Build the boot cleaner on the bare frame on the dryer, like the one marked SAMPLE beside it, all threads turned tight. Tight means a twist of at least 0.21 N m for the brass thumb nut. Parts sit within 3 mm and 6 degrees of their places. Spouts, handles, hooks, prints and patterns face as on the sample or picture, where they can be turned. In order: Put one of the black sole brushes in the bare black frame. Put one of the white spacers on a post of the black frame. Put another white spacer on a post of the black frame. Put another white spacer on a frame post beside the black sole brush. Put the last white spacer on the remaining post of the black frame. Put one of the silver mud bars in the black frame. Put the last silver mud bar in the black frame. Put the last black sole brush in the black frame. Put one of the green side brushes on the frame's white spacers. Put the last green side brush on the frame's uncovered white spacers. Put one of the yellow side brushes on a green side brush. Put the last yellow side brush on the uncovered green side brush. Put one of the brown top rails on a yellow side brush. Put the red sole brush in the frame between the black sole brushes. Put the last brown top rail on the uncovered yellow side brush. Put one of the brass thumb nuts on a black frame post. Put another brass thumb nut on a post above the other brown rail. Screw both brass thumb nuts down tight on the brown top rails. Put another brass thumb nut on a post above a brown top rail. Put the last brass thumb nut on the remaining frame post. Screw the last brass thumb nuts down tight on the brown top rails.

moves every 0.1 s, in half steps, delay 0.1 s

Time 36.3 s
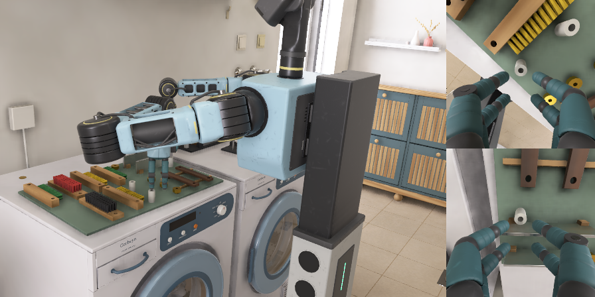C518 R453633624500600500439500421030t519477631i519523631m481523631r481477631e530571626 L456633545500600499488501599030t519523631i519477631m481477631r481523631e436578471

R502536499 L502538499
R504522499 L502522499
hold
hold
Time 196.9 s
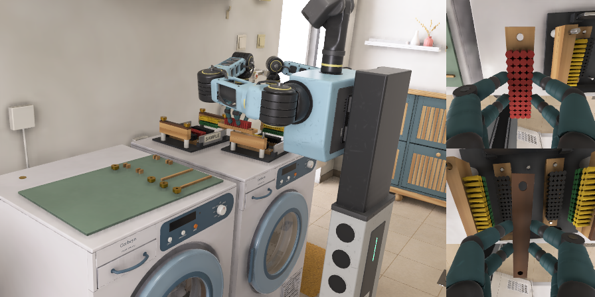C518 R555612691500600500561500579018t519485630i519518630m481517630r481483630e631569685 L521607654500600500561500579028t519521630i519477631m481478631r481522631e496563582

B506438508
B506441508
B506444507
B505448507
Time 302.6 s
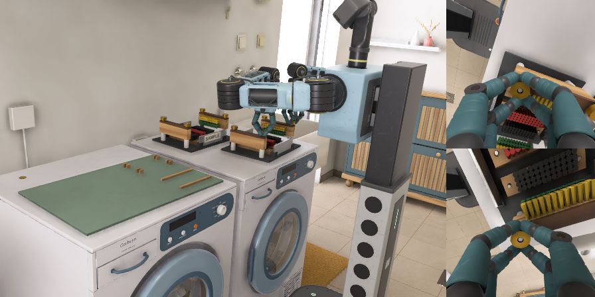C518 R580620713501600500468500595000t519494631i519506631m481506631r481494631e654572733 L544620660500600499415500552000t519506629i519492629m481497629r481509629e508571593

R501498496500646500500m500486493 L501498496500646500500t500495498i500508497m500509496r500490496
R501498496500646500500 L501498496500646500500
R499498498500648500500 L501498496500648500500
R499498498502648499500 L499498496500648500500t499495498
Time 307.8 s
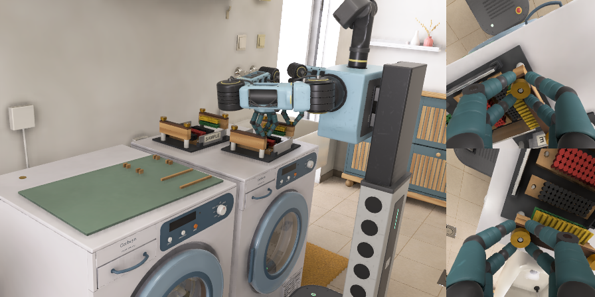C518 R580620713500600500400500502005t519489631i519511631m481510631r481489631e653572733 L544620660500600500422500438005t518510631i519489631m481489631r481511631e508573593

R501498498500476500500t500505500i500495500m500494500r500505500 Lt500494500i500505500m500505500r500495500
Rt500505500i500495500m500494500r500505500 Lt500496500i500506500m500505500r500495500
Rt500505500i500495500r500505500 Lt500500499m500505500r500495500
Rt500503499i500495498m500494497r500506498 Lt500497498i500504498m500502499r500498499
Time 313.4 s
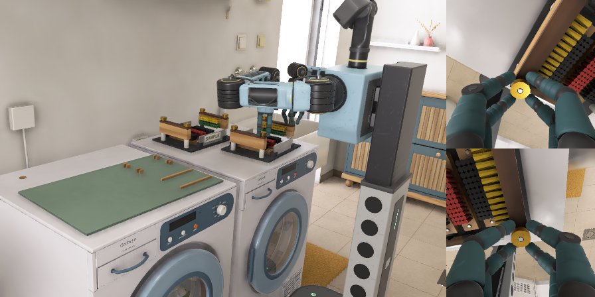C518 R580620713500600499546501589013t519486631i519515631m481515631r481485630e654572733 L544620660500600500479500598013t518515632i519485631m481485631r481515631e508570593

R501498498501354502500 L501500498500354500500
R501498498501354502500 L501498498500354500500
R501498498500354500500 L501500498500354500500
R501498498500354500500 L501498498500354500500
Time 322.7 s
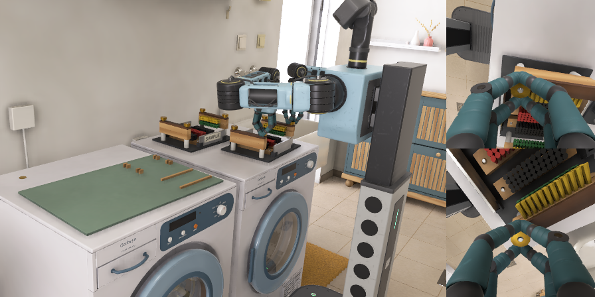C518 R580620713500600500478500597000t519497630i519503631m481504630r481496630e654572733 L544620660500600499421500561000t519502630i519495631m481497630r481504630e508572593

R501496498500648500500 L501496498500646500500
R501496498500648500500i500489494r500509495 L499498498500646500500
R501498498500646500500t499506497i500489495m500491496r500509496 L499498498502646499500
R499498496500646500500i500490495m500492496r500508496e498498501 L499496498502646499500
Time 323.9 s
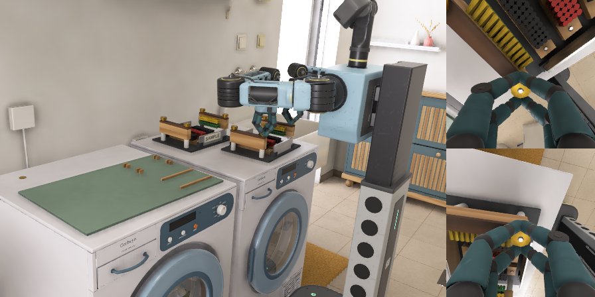C518 R580620713500600500580500439000t519496631i519503631m481505631r481497630e654573732 L544620660500600500600500505000t519501630i519495631m481498629r481505631e508569593

R499496498500646500500t499508496i500489494r500508495 L501496498500648500500t499493497i500512494m500509495r500489494
R499498498500646500500t499508497i500491496m500492496r500505497 L501496498500648500500
R499498498500648500500m500490495 L501498498500648500500t499495498i500511495m500507497r500489495
R501498498500648500500t499510496i500490495m500487494r500505497 L501498498500646500500t499497498i500510495m500505498r500490495
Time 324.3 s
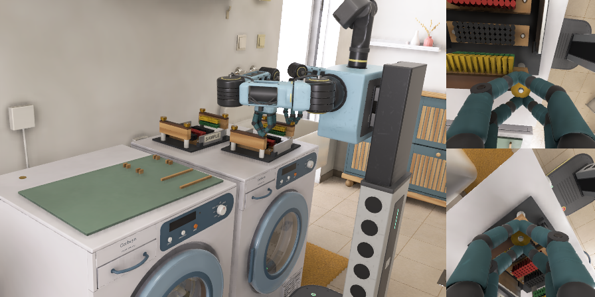C518 R580620713500600500511500401000t519493632i519503631m481508632r481499629e654573733 L544620660500600500572500430000t519500630i519493632m481499629r481507631e508569593

R501498498500648500500i500489494r500506497e498498501 L501498498500646500500i500512494
R501498498500648500500m500485493 L501498498500648500500t499496498i500514493m500506497r500487494
R501498496500624500500 L501498498500624500500i500516493m500506497r500485493
R501496496500582500500r500503498 L501498498500582500500t498496499i500518492m500507497r500482492
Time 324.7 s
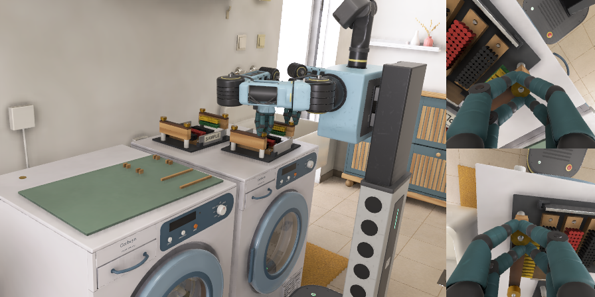C518 R580620713500600500436500423000t519492633i519503631m481511633r481502627e653573733 L544620660500600500500500400000t520498628i519490633m481501628r481510632e507569592

hold
R504498499i500491495r500500501 Lm500506497
Rr500500501 Li500521490
Rm500482493 Lt498497499m500506497r500480491
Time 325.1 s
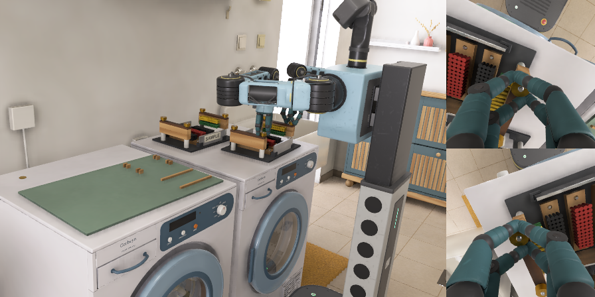C518 R580620712500600500419500442000t519495632i519501630m481513633r481504626e653573733 L544620660501600500475500403000t521496628i519488634m481502628r481512633e507569593

Rt499508496i500493496m500483493r500499501 Lt498498499m500505497
Rt499502498i500500499m500489495r500492503 Lt498505501i500513493m500498500r500488494
R504498499500496500500t499489499i500514501m500502497r500480505 L503500497500496500500t498517502i500499496m500484502r500502497
R504498499500462500500t499484499i500523501m500511497r500471505 L503500497500464500500t498527503i500489497m500474503r500512498
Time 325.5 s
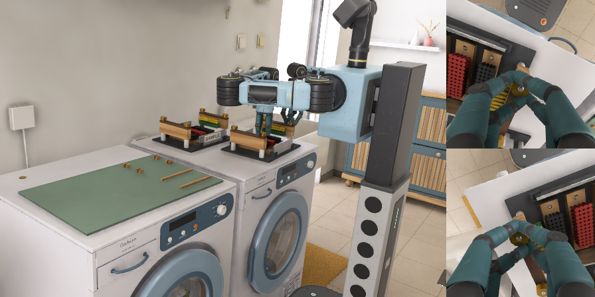C518 R580620712500600500419500442000t519493631i519502630m481513633r481504626e653573733 L544620660501600500475500403000t521497628i519487633m481502628r481512633e508569593

R504498499500422500500t500482500i500524501m500511498r500469506 L503498497500428500500t499528504i500488499m500471504r500513499
R506500498500388500500t500485500i500517500r500467506 L501500496498398501500t499531505i500490500m500470504
R503500497500374500500t500493500i500507500r500482502 L501498498500382500500t499512501m500486501r500505500
R499498498500370500500t500499500r500496500 L499498498500378500500t499502500m500497500e501494502
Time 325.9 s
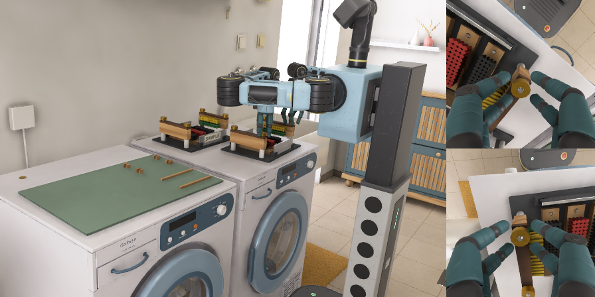C518 R580620713500600500449500414036t519474631i519525631m481524631r481474631e654573732 L544620660501600500513500401034t519527631i519477631m481474631r481524632e508569593

R499498498500370500500t500502500i500499500r500503500 L499500498500376500500t499497500m500502500
R499498498500370500500 L499500498500376500500m500503500
R501498498501370502500e500494500 L501500498500376500500t500498500
R501498498501368502500 L501498498501376502500
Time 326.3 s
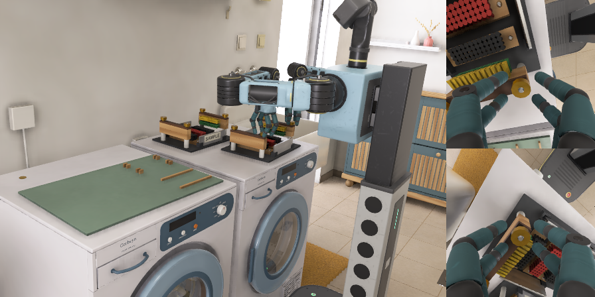C518 R580620713500600500518500402035t519475631i519525631m481525631r481474631e654573733 L544620660501600500573500432035t518526631i519475631m481474631r481525631e508568593

R501498498501376502500 L501498498501382502500
R501500498500410500500 L501498498500414500500
R501500498502450499500
R501500498502480499500
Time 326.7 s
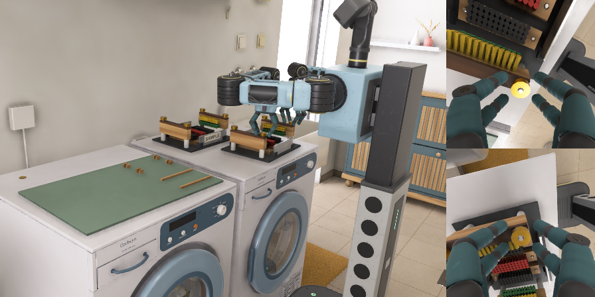C518 R580620713500600500572500431034t519475631i519525631m481525631r481475631e654573733 L544620660500600500599500485034t519525631i519475631m481475631r481525631e508569593

L499500496
hold
hold
R495498489 L501500487
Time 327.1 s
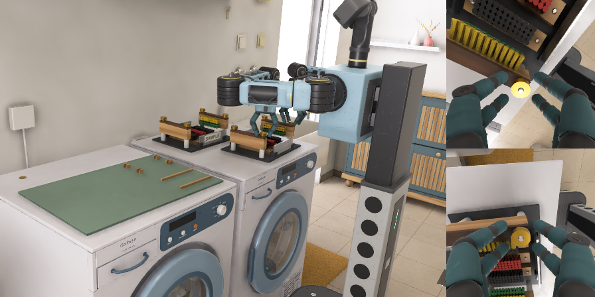C518 R580620713500600500576500435034t519475631i519525631m481525631r481475631e654573733 L544620660500600500599500489034t519525631i519475631m481475631r481525631e508569593

R489498482 L500500479
R483498476 L497500470
R483498476t500505500i500495500m500496500r500505500 L495500468t500495500i500506500m500505500r500494500
R487498483 L497500476
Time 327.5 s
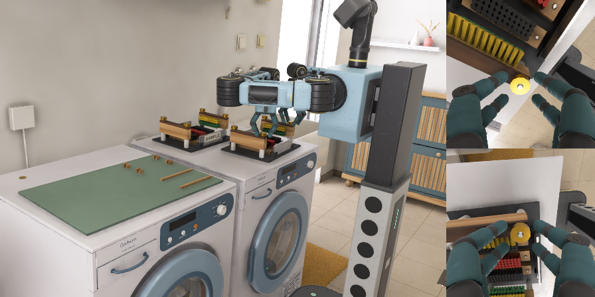C518 R578620710500600500576500435034t519475631i519525631m481525631r481475631e651573733 L544620657500600500599500489033t519525631i519475631m481475631r481525631e507569589

R493498490500498500500t500505500m500496500r500505500 L498500486500498500500t500495500r500494500
Rt500505500i500495500m500496500r500505500 Lt500495500i500506500m500505500r500494500
Rt500505500m500496500r500505500 L501498498t500499500i500506500r500494500
R501500498500498500500t500499500i500501500m500496500r500505500 L501498498500498500500i500501500m500504501r500494500
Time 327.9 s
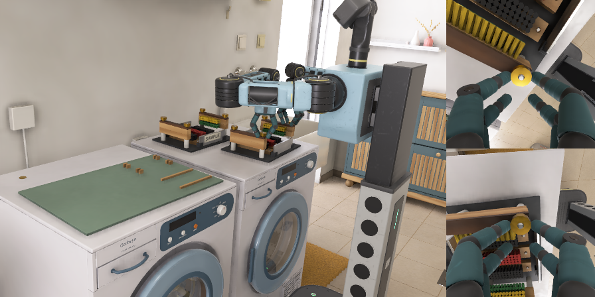C518 R577620709500600500576500435024t519481631i519521631m481520631r481481631e649573733 L543620655500600500599500490023t519520632i519481632m481481631r481517631e506569588

Rt500499500i500501500m500496501r500505500 Lt500501499m500504500r500494499
R501500498500498500500m500496501r500505500 L501500498500496500500m500505500r500494500
Rm500495500r500505500 Lm500506500r500495500
R501498498500498500500m500494500r500505500 Lm500505500r500495500
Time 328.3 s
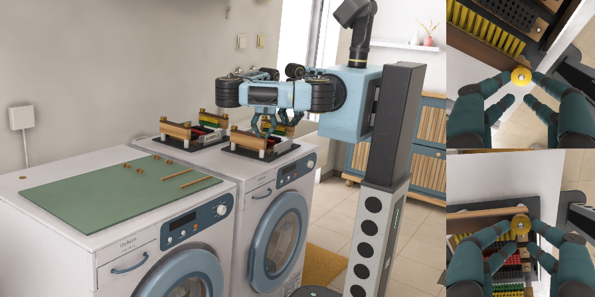C518 R577620709500600500577500436026t519480631i519522631m481515631r481488631e649573733 L543620655500600500600500491025t519521631i519481632m481486631r481510631e506569588

Rm500494500r500505500 Lm500505500r500495500
R501498498500498500500m500495500r500505500 L501498498501498502500t500501500m500505500r500496500
Rm500494500r500505500 Lm500505500r500497500
R501498498500498500500t500502499i500498499m500498499r500501499 Lm500505500
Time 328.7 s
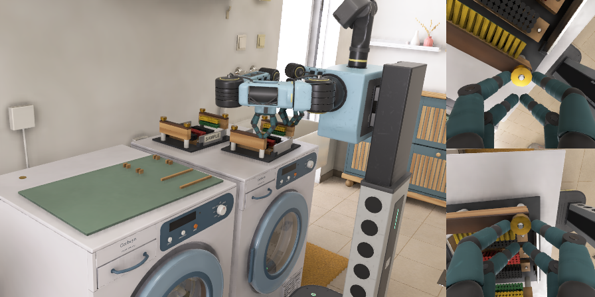C518 R577620709500600500578500437026t519480631i519522631m481509631r481492631e649573733 L543620655500600500600500492025t519522631i519481632m481491631r481506631e506569588

Rt500512496i500483494m500485492r500514492 Lt500491497i500516494m500513493r500486493
Rt500521491i500469486m500473482r500527482 Lt500481493i500530485m500526483r500473482
Rt500526487i500462478m500466474r500534474 Lt500475489i500539476m500534473r500464472
R501498498m500467475r500533475 Li500537477
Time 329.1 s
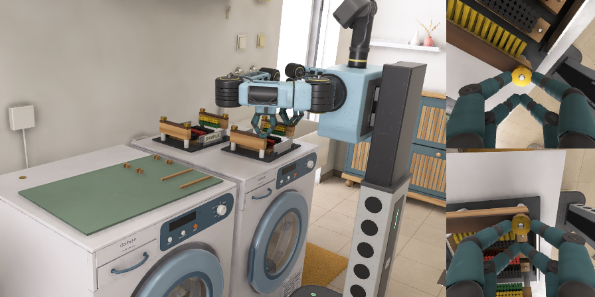C518 R577620709500600500578500438020t518483630i519519631m481505630r481496630e649573733 L543620655499600500600501492019t519519630i519484631m481494630r481504631e506569588

Rt500524488 Li500537477m500533475
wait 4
R499496498501516502500 L499498498502516499500
R498496501501534502500 L498498499502532499500
R497496503500548500500 L496498499500546500500
R497498503500552500500 L494498500500552500500
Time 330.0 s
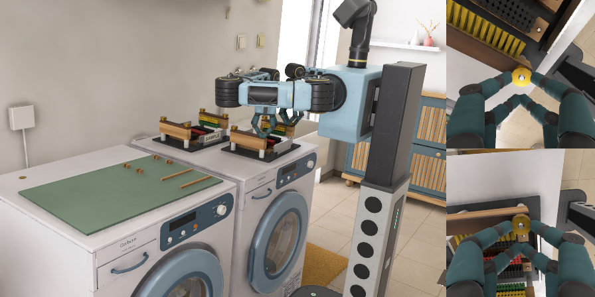C518 R577620709499600500572500430020t518483630i519519631m481505630r481496630e649574733 L543620655500600500599500483019t519519630i519484631m481494630r481504631e506569588

R497498503502554499500 L494498500500554500500
R497498505502552499500 L494498502500552500500
R502498506502538499500 L496498501500538500500
R506496505500522500500 L500498500500524500500
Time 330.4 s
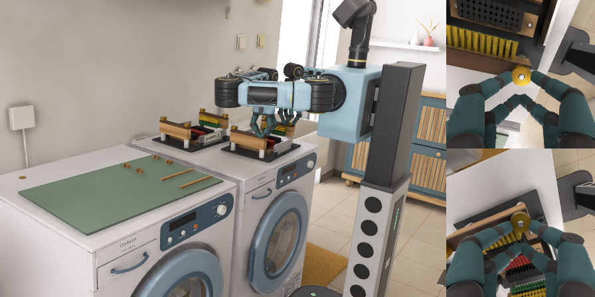C518 R575620710500600500549500413018t517483630i519517630m481505630r481496630e648574733 L541620655500600500590500457019t520519630i519484631m481494630r481504631e506569588

hold
Ri499466480
hold
hold
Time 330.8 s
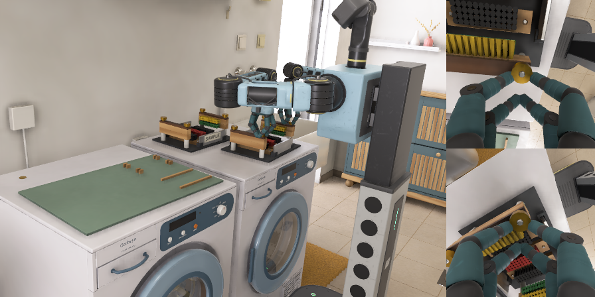C518 R575620710499600500544500410017t517483630i519516630m481505630r481496630e649574733 L541620655500600500587500450017t519518629i519485631m481494630r481504631e506569587

Rt501513495i499481492m500482490r500518490 Lt500488496i500520491m500518490r500481489
Rt500501500i500500499m500499500r500499500 L507496504500498500500t500501500i500501500m500499500r500499500
Rt500498500i500502500m500502500r500498500 Lt500502500i500498500m500498500r500502500
Rt500496500i500504500m500504500r500496500 Lt500504500i500497500m500497500r500504500
Rt501491500i500509500m500515500r500485500 Lt500510501i500491500m500486500r500515500
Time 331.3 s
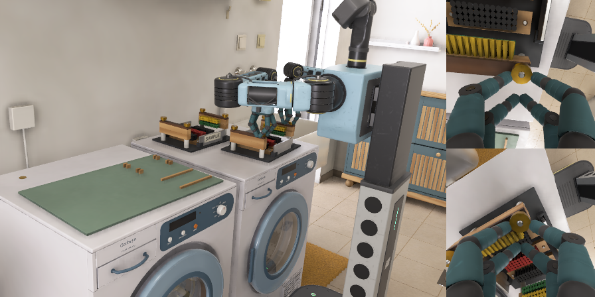C518 R576620710500600500544500410026t517478631i519520630m481509630r481492630e649574733 L541620656500600500587500451026t518522630i519480632m481491631r481507631e506569588

Rt501490500i500511500m500517500r500483500 Lt500512501i500491499m500484500r500519500
Rt501493501i500507501m500514501r500485501 Lt500507501i500492499m500486500
Rt501501500i500501500m500508500 Lt500499500i500498499m500492500
Lt500495500i500501500
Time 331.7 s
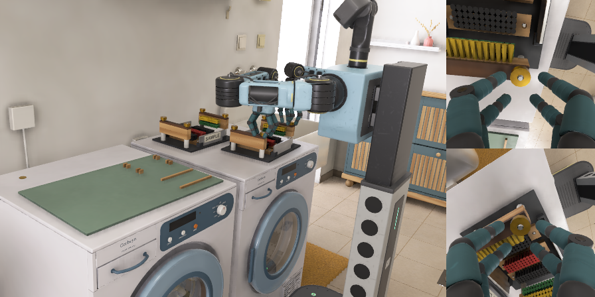C518 R576620711500600500543500410041t518471631i519528631m481524631r481476631e649574733 L542620656500600500587500451042t518530631i519472631m481476631r481524631e506569588

R499500498i500498500m500502500r500498500 Lm500498500r500502500
R499500498t500501500 L499500496
Rr500499500
R499500496 L499502496
hold
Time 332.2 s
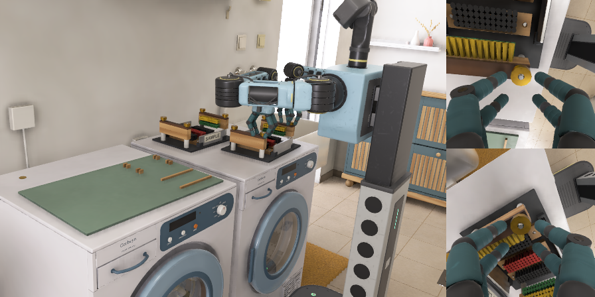C518 R576620711500600500544500410037t518474631i519526631m481525631r481475631e648574733 L541620656500600500587500451036t518526631i519474631m481474631r481526631e506569588

hold
hold
R501488498t500494500i500506500m500507500r500493500 L501488498t500506500i500494500m500494500r500507500
R501474498t500488500i500512500m500513500r500487500e494484502 L501474498t500512500i500488500m500488500r500512500
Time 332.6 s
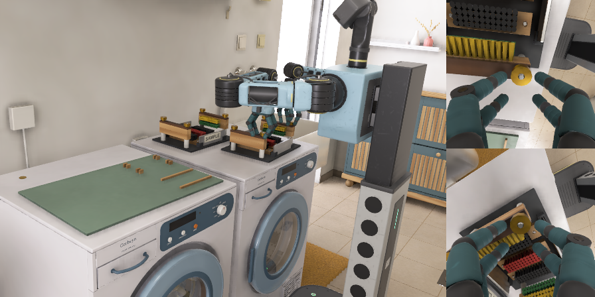C518 R576620710500600500544500410039t518473631i519527631m481526631r481473631e648574733 L541620655500600500587500451038t518527631i519473631m481473631r481527631e506569588

R503448497 L503448495
R509426495 L505426490
R528410490i500503500r500497500 L516410475
R551406481 L527406457r500502500
